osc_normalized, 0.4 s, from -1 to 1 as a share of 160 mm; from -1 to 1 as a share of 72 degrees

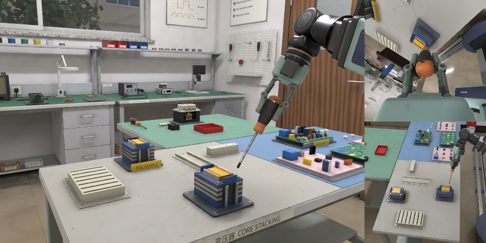R 535 -65 230, 19 39 -90, -80 -47 -38, 32. Base. Camera 25 510 343, 83 -52 -19, -53 -85 2

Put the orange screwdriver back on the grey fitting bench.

[-0.005, -0.455, -0.346, 0.347, -0.010, -0.337, 1.00, 0.000, 0.000, 0.000]
